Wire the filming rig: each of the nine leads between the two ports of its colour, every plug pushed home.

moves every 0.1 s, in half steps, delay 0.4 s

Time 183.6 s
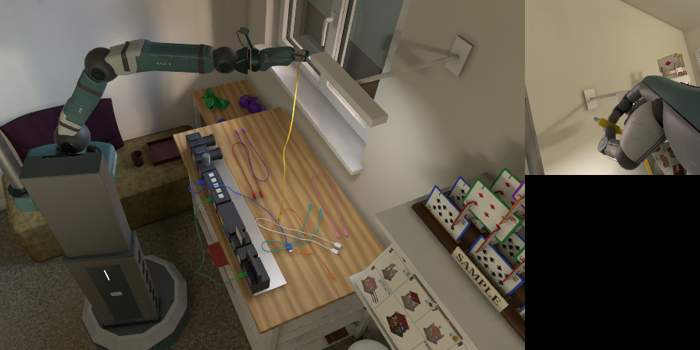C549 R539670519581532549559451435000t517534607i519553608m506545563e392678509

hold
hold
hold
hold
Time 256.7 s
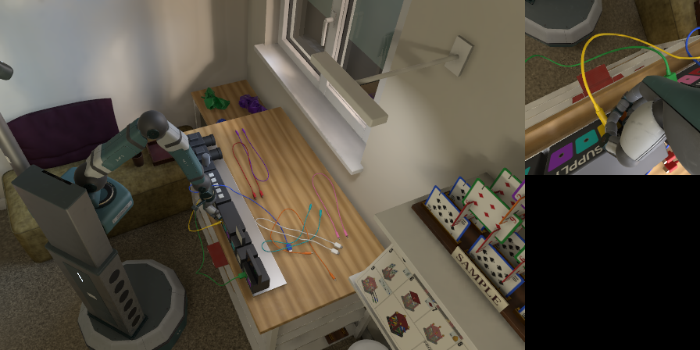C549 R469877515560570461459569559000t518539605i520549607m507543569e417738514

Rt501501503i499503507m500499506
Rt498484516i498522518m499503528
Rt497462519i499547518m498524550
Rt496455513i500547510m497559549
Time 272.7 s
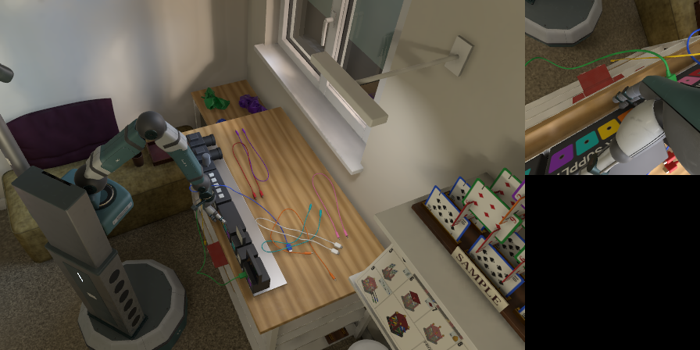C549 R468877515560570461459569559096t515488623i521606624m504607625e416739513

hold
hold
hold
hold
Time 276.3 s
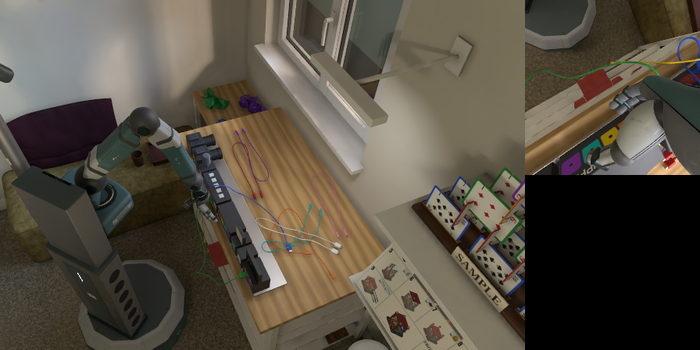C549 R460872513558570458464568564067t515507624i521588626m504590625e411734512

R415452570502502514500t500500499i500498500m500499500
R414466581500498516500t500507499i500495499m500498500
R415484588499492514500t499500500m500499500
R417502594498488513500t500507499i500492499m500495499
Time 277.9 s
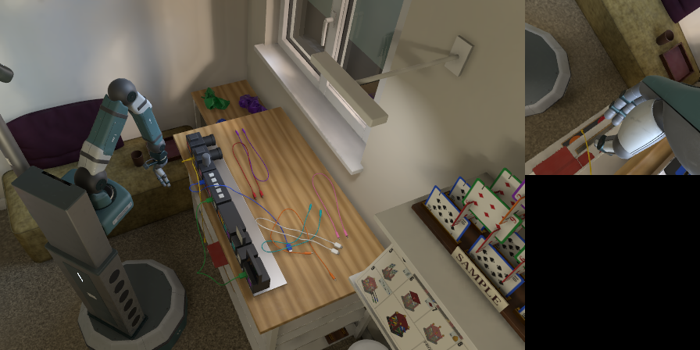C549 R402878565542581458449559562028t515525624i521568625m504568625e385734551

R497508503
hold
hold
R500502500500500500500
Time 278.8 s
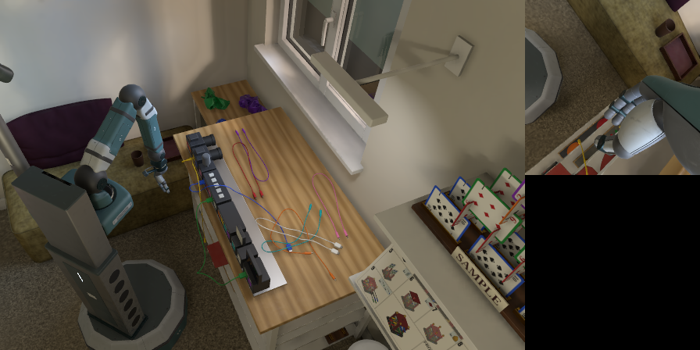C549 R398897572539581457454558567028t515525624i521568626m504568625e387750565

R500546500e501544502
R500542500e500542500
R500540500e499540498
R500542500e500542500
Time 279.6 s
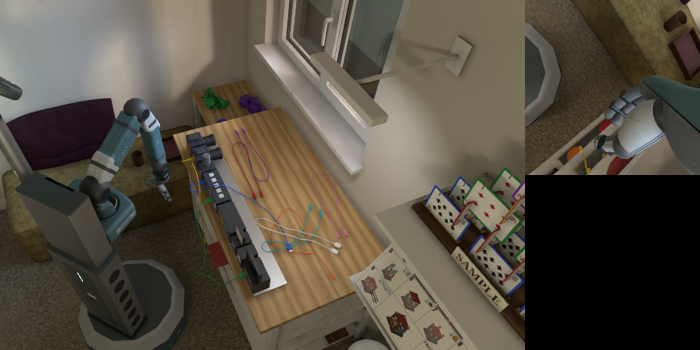C549 R398915572539581457454558567028t515525624i521568626m504568625e388767565

R500536500e499536498
R500534500e499534496
R500526500e496528493
R500514500
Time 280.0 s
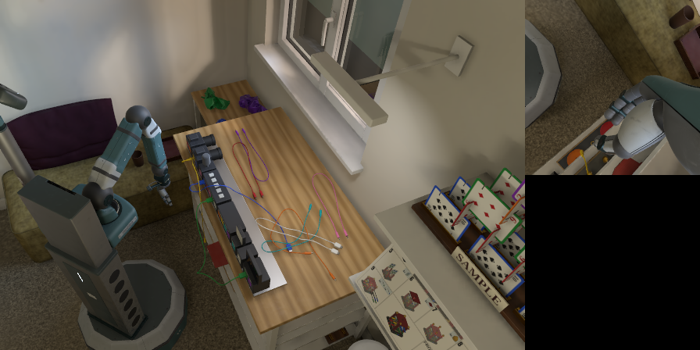C549 R398923572539581457454558567028t515525624i521568626m504568625e388776565

hold
hold
hold
hold
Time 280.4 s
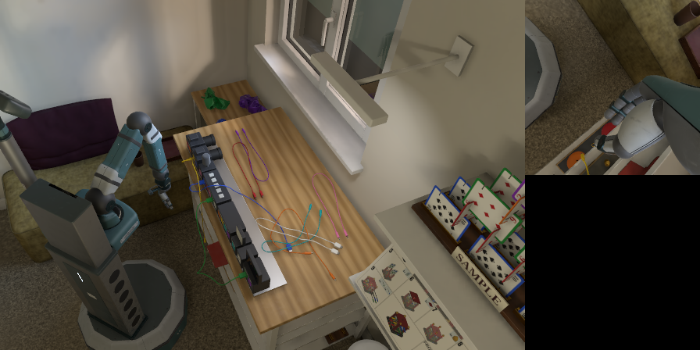C549 R398930572539581457454558567028t515525624i521568626m504568625e387784565

R504518499507504496500
R509540498515510492500
R514572495526518488500
R520596493536522484500
R532606488542524479500
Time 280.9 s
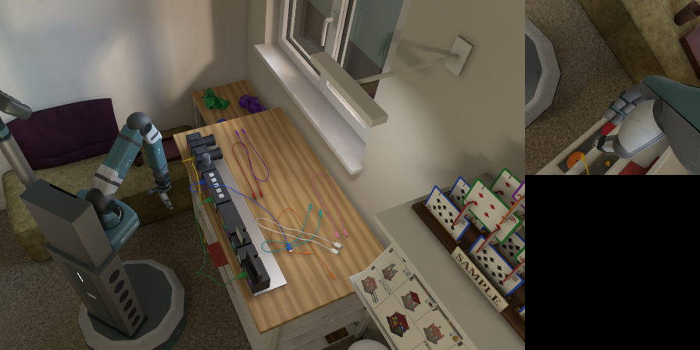C549 R398931572539581457454558567028t515525624i521568626m504568625e387784565

R546606483547526475500
R562600480546526470500
R572596476543524467500
R577590475539522466500
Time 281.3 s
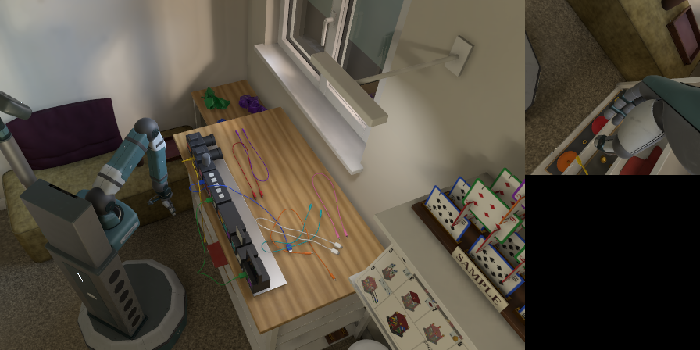C549 R401945571541585467467548581028t515525624i521568626m504568625e394798569

R577584475535520467500
R568574480524516473500
R555560486514512482500
R537542491506508492500
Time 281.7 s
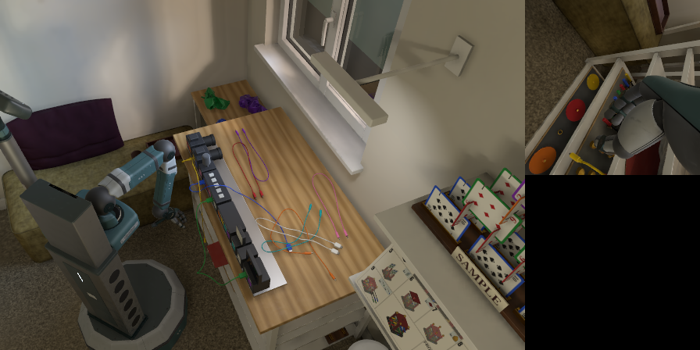C549 R414967568554583486491522597028t515525624i521568626m504568625e407830567

R524524494502506499500
R511510498
hold
hold
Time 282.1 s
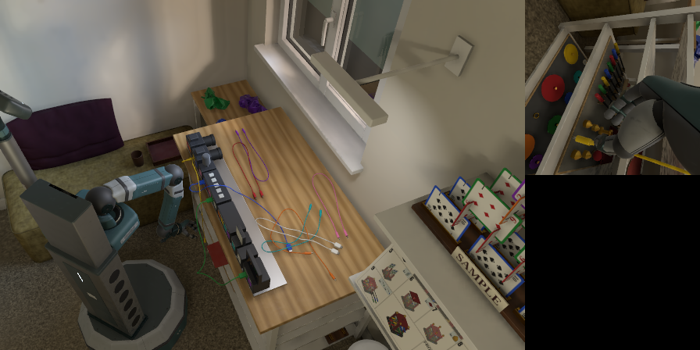C549 R429982564567573493506504600028t515525624i521568626m504568625e413855557

R507508499500502500500
R513514497
R520522496500506500500
R524526494500506500500
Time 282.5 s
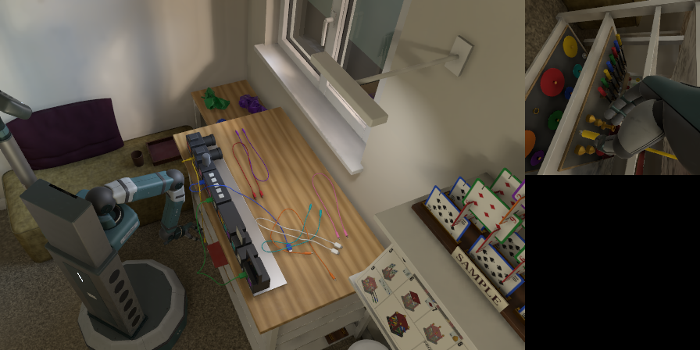C549 R432986564568573491509504600028t515525624i521568626m504568625e414858555

R523524496500506500500
R516518497
R509508498500502500500
R502502499
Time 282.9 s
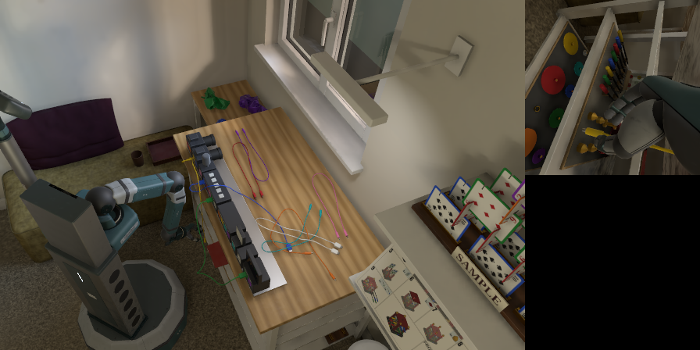C549 R435988563567573490511504599028t515525624i521568626m504568625e414860553

hold
hold
Rt500504500i500494500m500495500
hold
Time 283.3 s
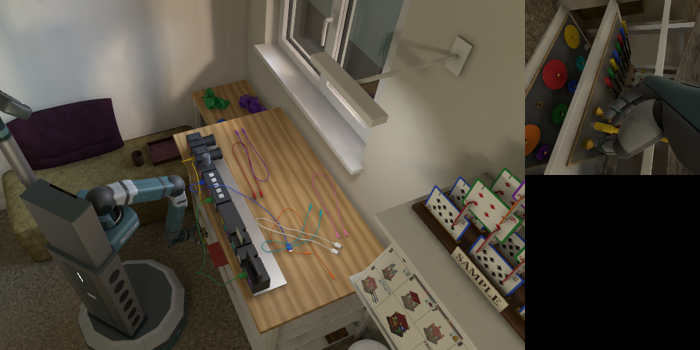C549 R438992562567573488514504599028t515525624i521568626m504568625e415863550

Rt500504500i500494500m500495500
Rt500504500i500494500m500495500
Ri500494500m500495500
Rt500503500i500494500m500495500
Rt500504500i500494500m500495500
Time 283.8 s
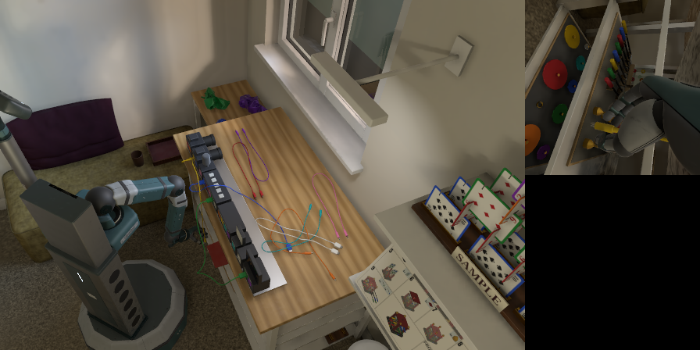C549 R438992562567573488514503599020t515529624i521563626m504564625e415863550

Rt500504500i500494500m500495500
Rt500504500i500494499m500495500
Rt500499500m500495500
Rt500504499i500496499m500499499
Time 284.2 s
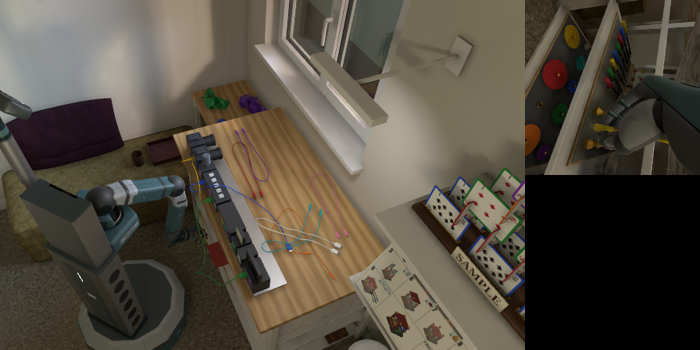C549 R438992562567573488514503599011t515532624i521557626m504559625e415863550

Rt501512496i499494498m500498498
Rt501520493i499491496m500497497
Ri499490495m500495497
Ri499490496m500492497
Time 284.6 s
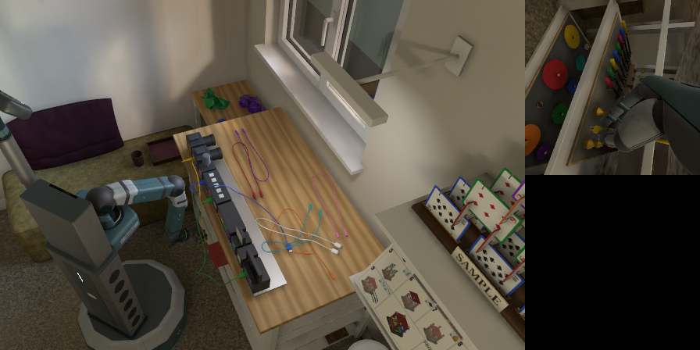C549 R438992562567573488514503599005t516533625i521551625m504554626e415863550

Rt500513495m501491496
hold
Rt500514495i499490496
hold
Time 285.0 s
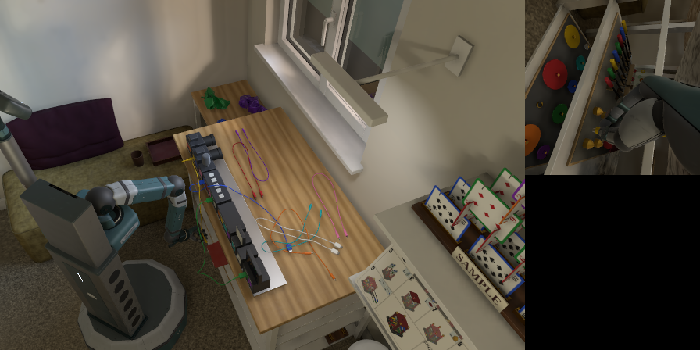C549 R438992562567573488514503599000t516539623i521548624m504556625e415863550

Rt500515495
hold
R492494499
R480486499501498502500
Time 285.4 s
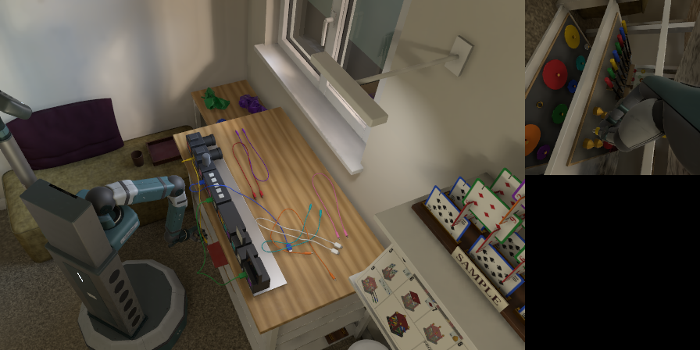C549 R438992562567573488514503599000t516538623i520547624m505555625e415863550

R463472500498494504500t501517494
R449456502495490507500
R437434510490488516500
R431418521486488526500
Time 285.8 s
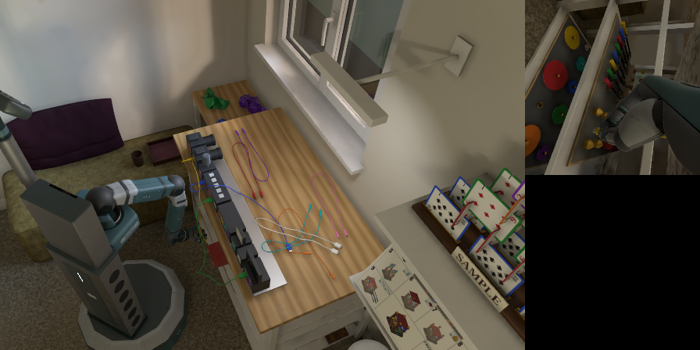C549 R437991562567573488514503599000t515537624i520547624m505555625e415863550

R427404527479488534500
R427396529475492538500
R435388526473498539500
R442384519473508539500
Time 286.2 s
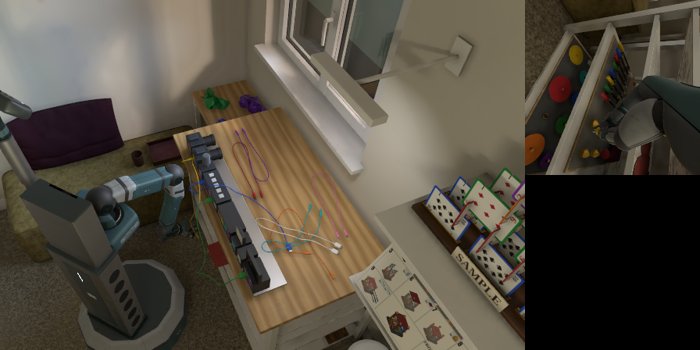C549 R425980564561579489506509599000t516538624i520547624m505555625e414853557

R449382515472516538500
R457388511472520535500
R468412506477518525500
R480442504483514517500
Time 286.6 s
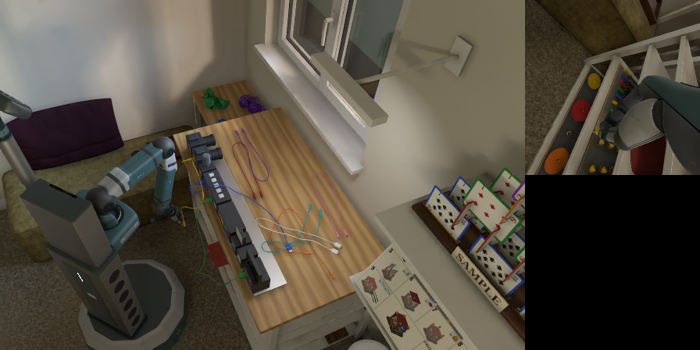C549 R410958569539589476497527596000t516538624i520547624m505555625e406820568

R491472505
hold
hold
R500500500
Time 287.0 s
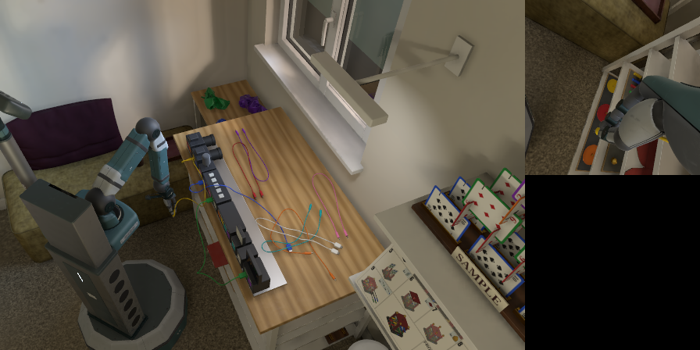C549 R401937569515589457501543590000t516538624i520547624m505555625e395791564

hold
R500494500
R500484500e500484500
R500474500e501474502
R502466499e501466502
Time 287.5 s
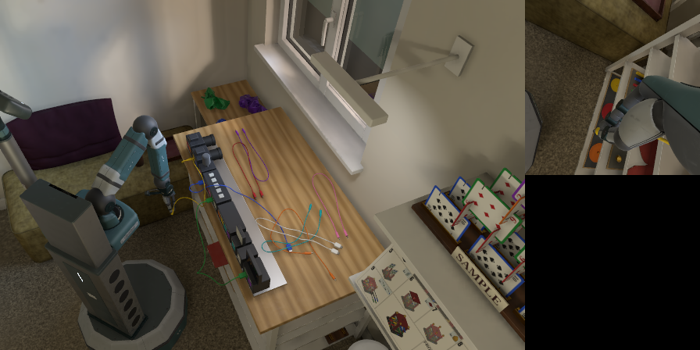C549 R400935570513588455502545589000t516538624i520547624m505555625e393787563

R502456499e500456497
R500446500e498446494
R500448500e497450497
R500454500e499454498
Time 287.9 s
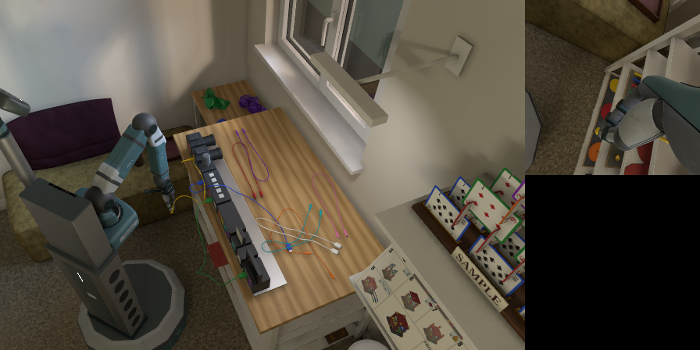C549 R400931570513588455502545589000t516538624i520547624m505555625e393784563

R500460500e500460500
R500464500e501464502
R500460500e500460500
R500460500e500460500
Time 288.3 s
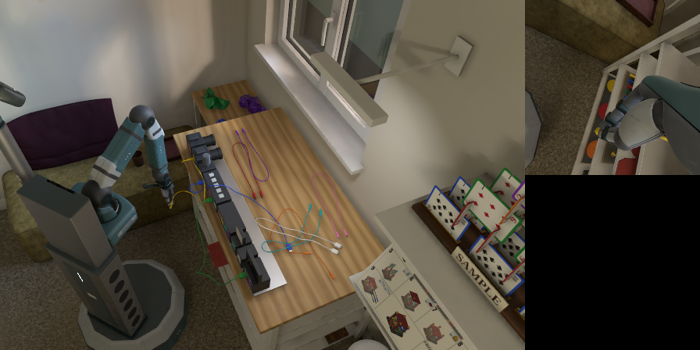C549 R400921570513588455502545589000t516538624i520547624m505555625e393773562

R500460500e500460500
R500462500e501462502
R500460500e501460502
R500456500e500456500
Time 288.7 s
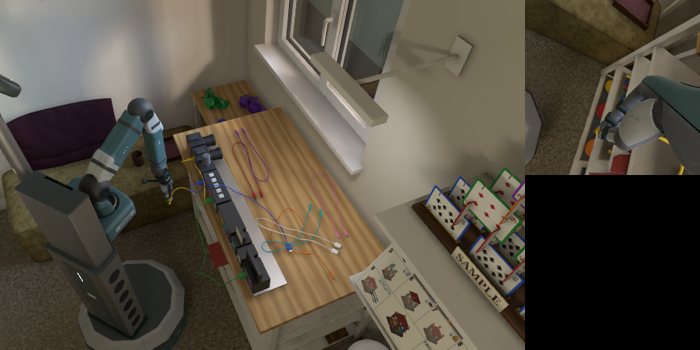C549 R400911570513588455502545589000t516538624i520547624m505555625e393764562

R500456500e500456500
R500456500e500456500
R502456499e500458500
R502458499e502458499
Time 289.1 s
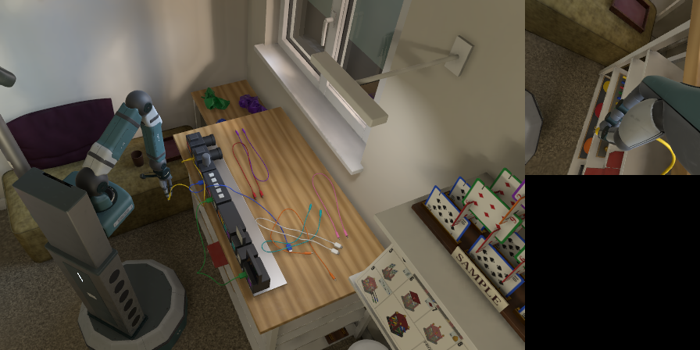C549 R400902570513588455502545589000t516538624i520547624m505555625e393756562

R500460500e500460500
R500460500e500462500
R500466500e503464503
R500476500e505474506
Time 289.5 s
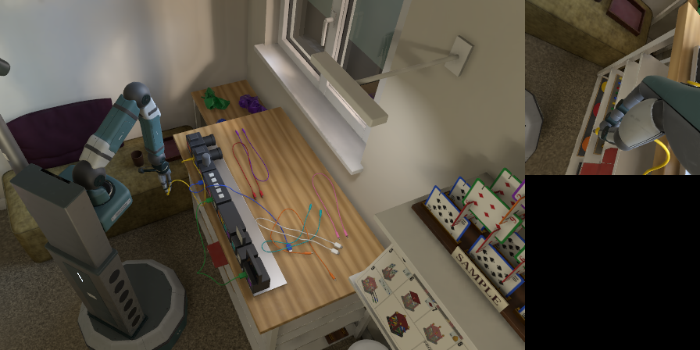C549 R400893570513588455502545589000t516538624i520547624m505555625e393746562

R500486500e504486505
hold
hold
hold
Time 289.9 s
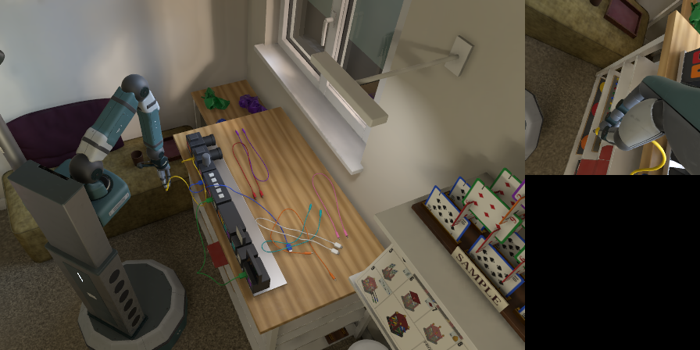C549 R400885570513588455502545589000t516538624i520547624m505555625e393738562

hold
hold
R506488498500512503500
R512474492501526504500
R519458486505544506500
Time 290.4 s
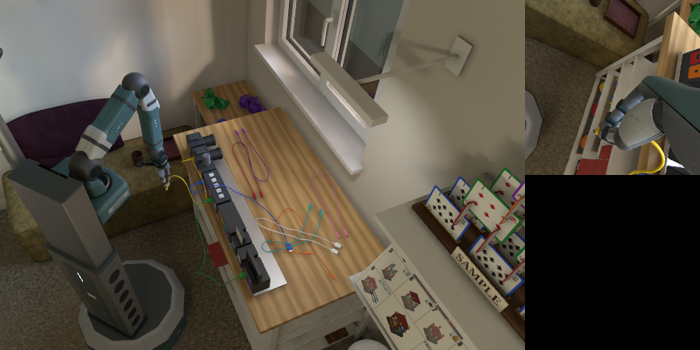C549 R400884570513588455502545589000t516538624i520547624m505555625e393736563

R527442479507560508500
R531434475506570510500
R536432471506576510500
R538442467508576509500
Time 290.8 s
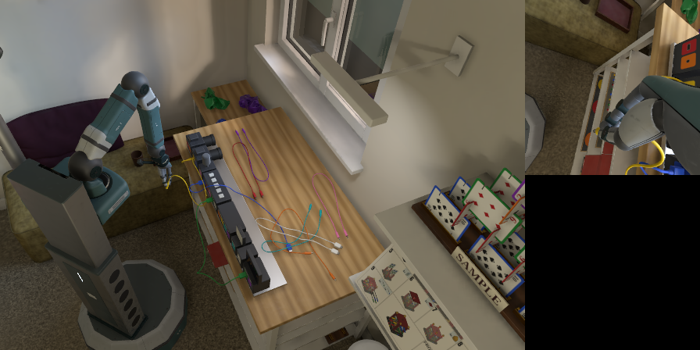C549 R401880569505589455513544589000t516538624i520547624m505555625e394733561

R542454463509578508500t501516494i500490495m500491496
R545470458511578506500
R548484455511576504500
R547492451511576504500
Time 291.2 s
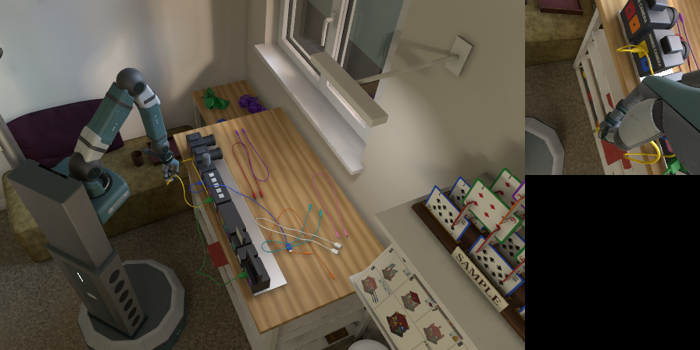C549 R406868565480590462549543576000t516538624i520547624m505555625e395721549

R547492451512576505500
R546492449514576504500
R546492446514576501500
R546492446515576502500
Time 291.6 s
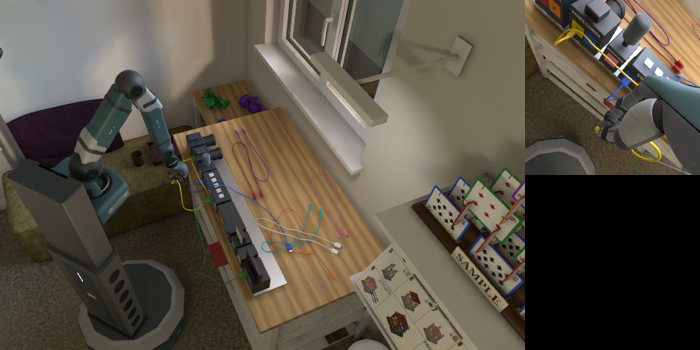C549 R415861556459591492585541534000t516538624i521546624m504555625e398715537

R546494446515576502500
R545494445517576501500
R543496443517576498500
R545506436520574496500
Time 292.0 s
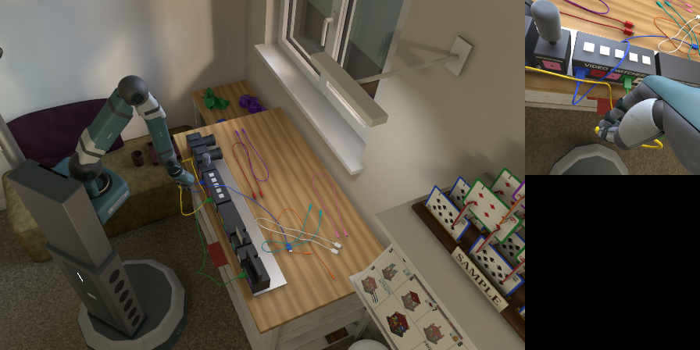C549 R425859547462589525590542487000t516538624i521546624m504555625e403714528

R547518429520574493500
R549530422521572487500
R552538417524570482500
R549542420524566476500
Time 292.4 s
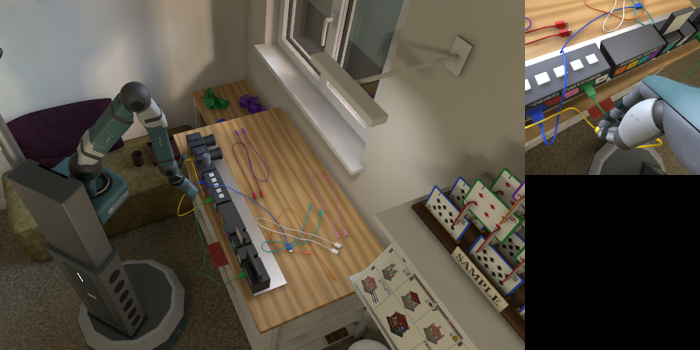C549 R435858537485583553570547446000t516538624i521546624m504555625e406714520

R546544428524560473500
R539548442525550468500
R531548454522540465500
R528546468519530464500
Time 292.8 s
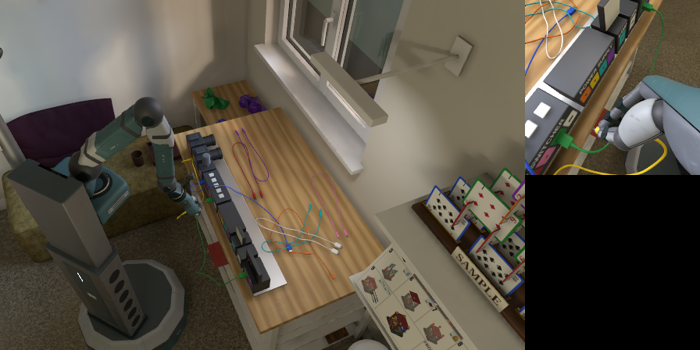C549 R445863524520574564543552426000t516538624i521546624m504555625e417722511

R524540479515520466500
R516530488509510476500
R510520496504504486500
R506508500502502493500
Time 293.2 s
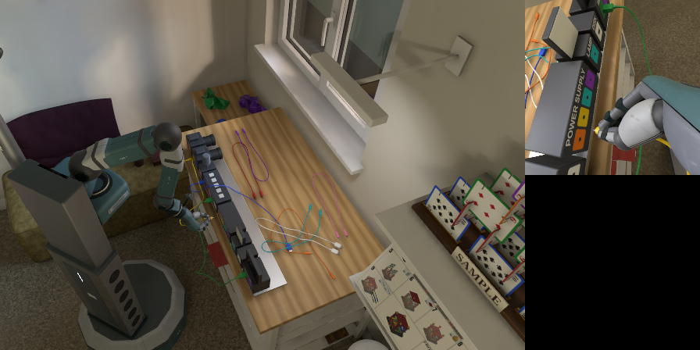C549 R456873511562551560526559424000t516538624i521546624m504555625e431742504

Rt499516494i498491496
hold
hold
hold
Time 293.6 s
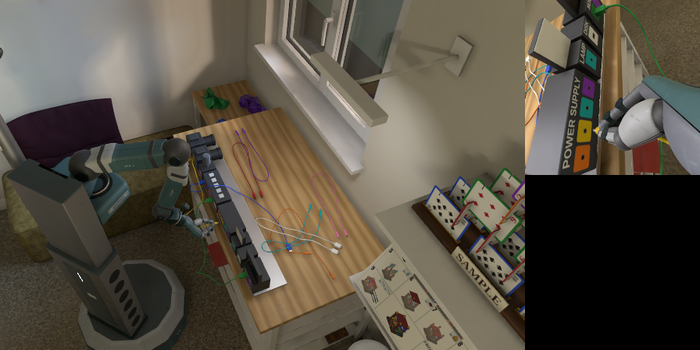C549 R460878509572537558529560425000t516538624i521546624m504555625e437759502

hold
hold
hold
R500500500502500499500
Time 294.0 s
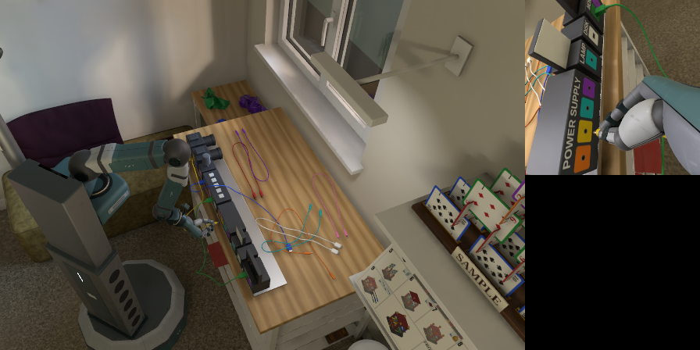C549 R460878509573536558530560425000t515537624i519547624m504555625e437760502

R504502502505502493500
R511504504509506489500
R515502505509506489500
R515502505508504491500
R511502504
